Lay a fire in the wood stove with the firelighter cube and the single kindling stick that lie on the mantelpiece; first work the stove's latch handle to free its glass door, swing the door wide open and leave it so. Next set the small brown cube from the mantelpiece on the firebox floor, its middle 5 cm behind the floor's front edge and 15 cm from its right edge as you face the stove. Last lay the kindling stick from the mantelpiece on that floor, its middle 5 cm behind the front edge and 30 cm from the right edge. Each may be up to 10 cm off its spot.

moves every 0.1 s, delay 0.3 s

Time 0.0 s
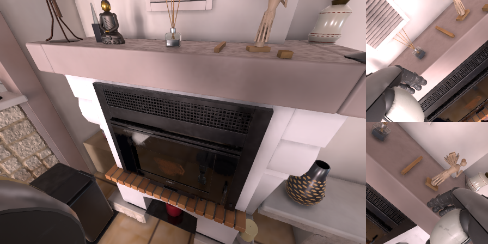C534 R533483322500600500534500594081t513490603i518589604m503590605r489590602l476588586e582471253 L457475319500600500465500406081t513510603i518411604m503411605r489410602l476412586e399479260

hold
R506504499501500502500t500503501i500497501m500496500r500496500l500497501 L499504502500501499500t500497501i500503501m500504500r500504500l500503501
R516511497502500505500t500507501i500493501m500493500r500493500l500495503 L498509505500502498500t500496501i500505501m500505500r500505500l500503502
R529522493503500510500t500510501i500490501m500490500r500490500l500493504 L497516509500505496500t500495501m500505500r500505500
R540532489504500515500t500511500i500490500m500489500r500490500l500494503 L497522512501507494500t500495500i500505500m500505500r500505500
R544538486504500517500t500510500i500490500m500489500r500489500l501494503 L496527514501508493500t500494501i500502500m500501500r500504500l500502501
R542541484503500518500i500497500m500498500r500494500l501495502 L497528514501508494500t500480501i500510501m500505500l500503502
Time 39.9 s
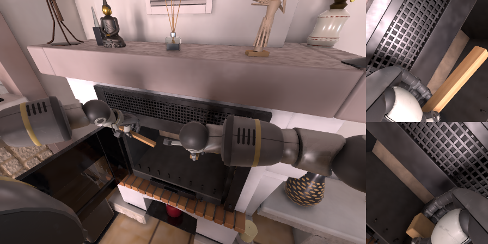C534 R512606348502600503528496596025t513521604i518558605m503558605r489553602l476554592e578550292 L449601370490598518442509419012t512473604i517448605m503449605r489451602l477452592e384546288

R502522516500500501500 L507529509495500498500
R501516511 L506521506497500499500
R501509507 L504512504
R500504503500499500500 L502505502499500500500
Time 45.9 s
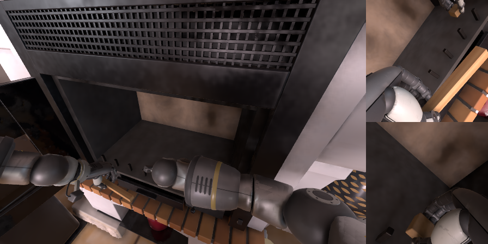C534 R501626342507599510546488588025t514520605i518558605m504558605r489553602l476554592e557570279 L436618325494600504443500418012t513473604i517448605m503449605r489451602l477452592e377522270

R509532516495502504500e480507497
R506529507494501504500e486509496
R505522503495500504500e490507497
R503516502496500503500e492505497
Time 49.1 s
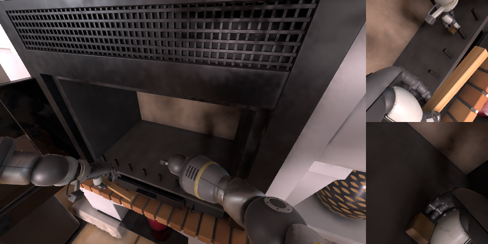C534 R507647357500600500553500585058t512504604i518574605m503574605r489574603l477576591e541575278 L436619325494600504443500418012t513473604i517448605m503450605r490452602l477452592e377522270

R495472498502500498500
R493463493502500497500
R490460484501500497500
R487468471498500497500
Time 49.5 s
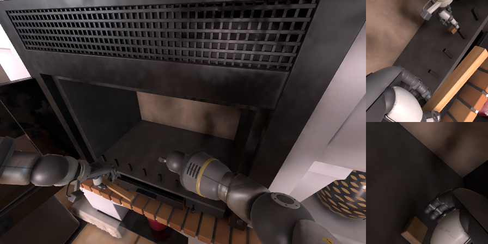C534 R507642357501600501553498585058t512504604i518575605m503574605r489574603l477576591e543573279 L436619325494600504443500418012t513473604i517448605m503450605r490452602l477452592e377522270

R485481459495500496500
R486490453494499496500 L503501504
R489493451494498498500e511505496 L508502510
R495494450494497500500e519508494 L515503518500499500500
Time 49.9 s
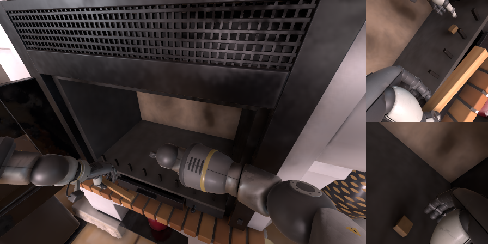C534 R502626347506600501553496585058t512504604i518575605m503574605r489574603l477576591e550568281 L436619325494600504443500418012t513473604i517448605m503450605r490452602l477452592e377522270

R500494449494495503500e525506493 L521504525
R506496450495493506500e534494495 L525506532500498500500
R511496451495491508500e538482497 L528506536500497500500e511587500
R512497458496492507500e535485496 L531506537
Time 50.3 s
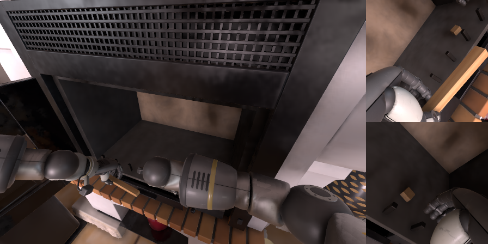C534 R499623326508600494550501587058t512504604i518575605m503574605r489574603l477576591e556569280 L440620331494600504443500418012t513473604i517448605m503450605r490452602l477452592e377529272

R510498467497493506500 L533506539501499501500
R507499476497495505500 L532507538500498500500
R505498483498497503500 L531506538500498500500
R503499491499498502500 L531509537501498500500
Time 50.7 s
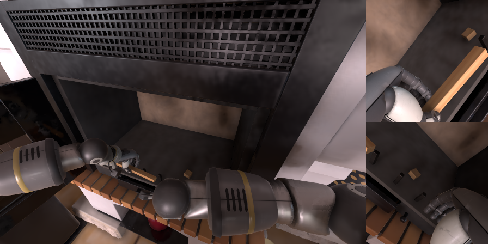C534 R502621307499599489539510592058t512504604i518575605m503574605r489574603l477576591e571565278 L452622346494600503446500416012t513473604i517448605m503450605r490452602l477452592e382561273

R501501497 L529514536501498500500
L524525529
L516534521501499500500
L508536511501499500500
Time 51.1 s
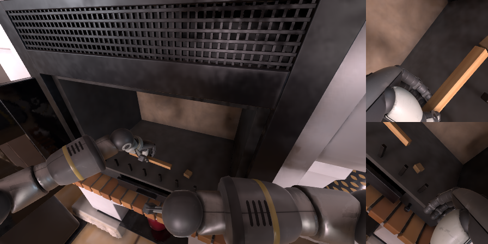C534 R504620301495599487534514593058t512504604i518575605m503574605r489574603l477576591e577565275 L465626363494600503448500414012t513473604i517448605m503450605r490452602l477452592e399579283

L502531504
L500524500
L500517499
L500512499
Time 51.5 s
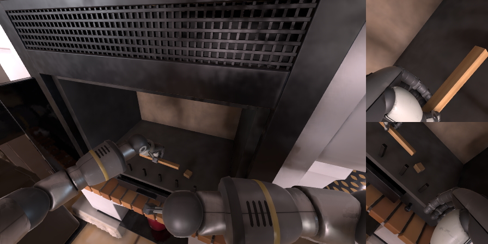C534 R504620301495599487534514593058t512504604i518575605m503574605r489574603l477576591e577565275 L471638370494600503449500414012t513473604i517448605m503450605r490452602l477452592e412588288

L500508499
L499504500
hold
hold
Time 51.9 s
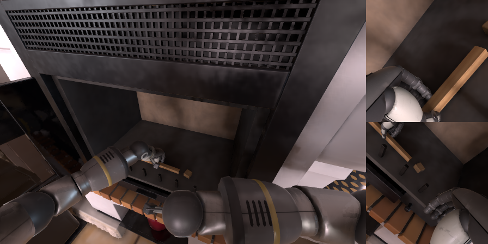C534 R504620301495599487534514593058t512504604i518575605m503574605r489574603l477576591e577565275 L471646370494600504450500414012t513473604i517448605m503450605r490452602l477452592e414590287

hold
Lt499489497i500506499m500503499r500502499
L500500500t499500500i500501500m500501500r500501500
Lt500501500i500499500m500499500r500499500l500499500
L500500500
Li500498500m500498500r500498500l500498500
Lt500500499r500498500l500498500
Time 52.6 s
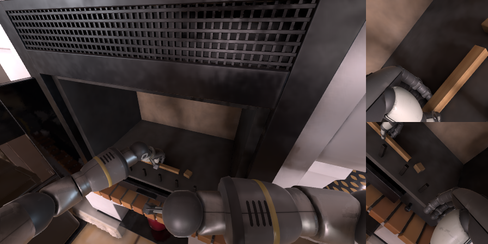C534 R504620301495599487534514593058t512504604i518575605m503574605r489574603l477576591e577565275 L471646370494600504450500414014t513475605i517448606m503449606r489451602l477452592e415591287

Lt500504500i500495500m500495500r500495500l500494500
Lt499509500i500490500m500491500r500491500l499489500
Lt500510500i500488500m500489500r500491500l500489501
Lt500510500i500489500m500489500r500490500l499485500
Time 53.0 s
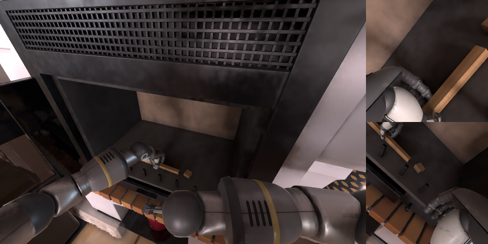C534 R504620301495599487534514593058t512504604i518575605m503574605r489574603l477576591e577565275 L471646370494600504450500414016t513476605i517446605m503448606r490450602l477451592e415591287

Lt500510500i500490500m500489500r500488500l501488500
Lt500510500i500491500m500490500r500487500l500487499
Lr500490500
Li500498500
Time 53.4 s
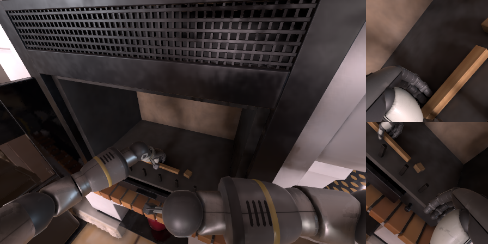C534 R504620301495599487534514593058t512504604i518575605m503574605r489574603l477576591e577565275 L471646370494600504450500414038t513486604i517434605m503436606r489439602l477437593e415591287

hold
hold
hold
hold
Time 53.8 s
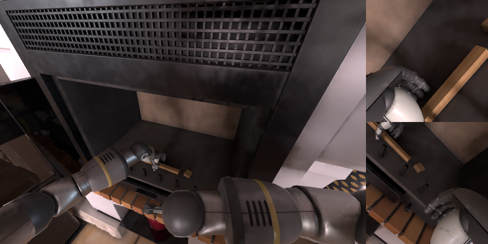C534 R504620301495599487534514593058t512504604i518575605m503574605r489574603l477576591e577565275 L471646370494600504450500414057t513495604i517426606m503426606r489426602l477424591e415591287

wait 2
L500497500
L500492500
L500484500
L500476500
L499468496e488486504
L496460490
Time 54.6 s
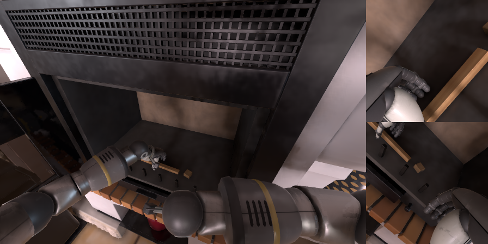C534 R504620301495599487534514593058t512504604i518575605m503574605r489574603l477576591e577565275 L471645370494600504450500414057t513495604i517426606m503426606r489426602l477424591e414590287

L491463478
L487475465
R500500500 L484485456499500500500
L482488454
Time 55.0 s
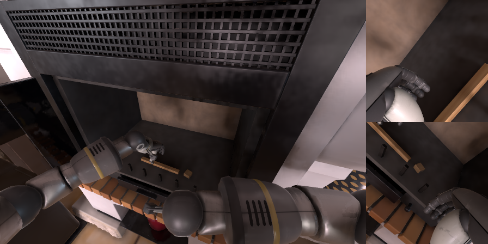C534 R504620301495599487534514593058t512504604i518575605m503574605r489574603l477576591e577565275 L470630368494600504450501414057t513495604i517426606m503426606r489426602l477424591e409585288

L482489453
L482490453
L484490458
L487492465
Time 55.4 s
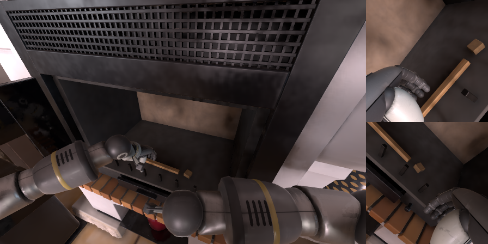C534 R504620301495599487534514593058t512504604i518575605m503574605r489574603l477576591e577565275 L463623349494600504450500414057t513495604i517426606m503426606r489426602l477424591e394578279

L490494473
L493496481
L496498488
L498499495
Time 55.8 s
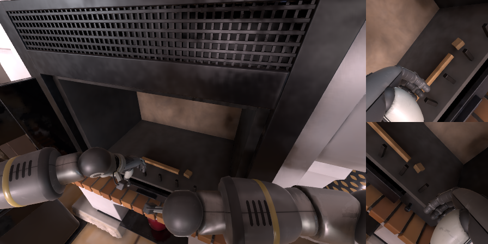C534 R504620301495599487534514593058t512504604i518575605m503574605r489574603l477576591e577565275 L457619332494600504450500414057t513495604i517426606m503426606r489426602l477424591e382563271

hold
hold
hold
hold
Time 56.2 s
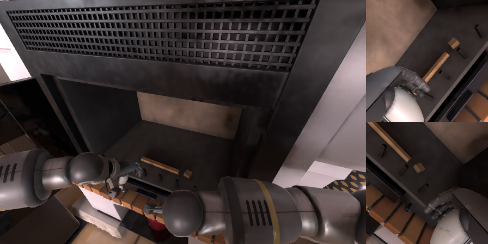C534 R504621301495599487534514593058t512504604i518575605m503574605r489574603l477576591e577565275 L456618328494600503450500414057t513495604i517426606m503426606r489426602l477424591e378555269

hold
hold
hold
hold
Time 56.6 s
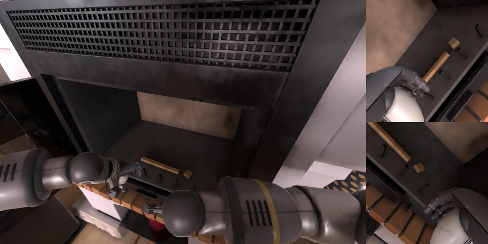C534 R504620301495599487534514593058t512504604i518575605m503574605r489574603l477576591e577565275 L456618328494600503450500414057t513495604i517426606m503426606r489426602l477424591e378555269

hold
hold
hold
hold
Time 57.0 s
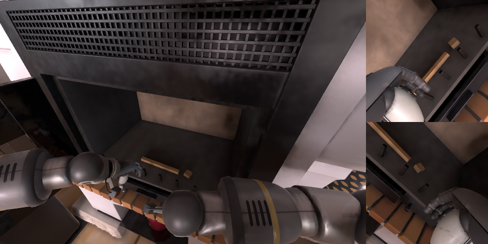C534 R504620301495599487534514593058t512504604i518575605m503574605r489574603l477576591e577565275 L456618328494600503450500414057t513495604i517426606m503426606r489426602l477424591e378555269

done
